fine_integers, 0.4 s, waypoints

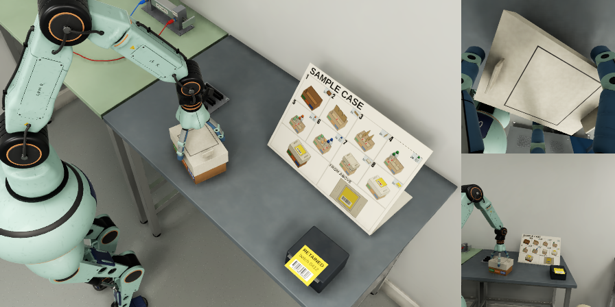R 396 -136 93, 1 2 -100, -13 -99 -2, 142, tips 0 -79 147, 69 39 148, -69 39 148. Base. Camera -41 -926 1217, 35 48 -80, 80 -60 -1
39586,-13579,9297,-31167,2077,-215,14210,0,-7933,14736,6887,3887,14792,-6879,3888,14808,0,0,0

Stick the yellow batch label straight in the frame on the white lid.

39579,-13577,9499,-31166,2081,-218,14210,0,-8219,14679,7068,4024,14766,-7038,3983,14744,-48,17,0
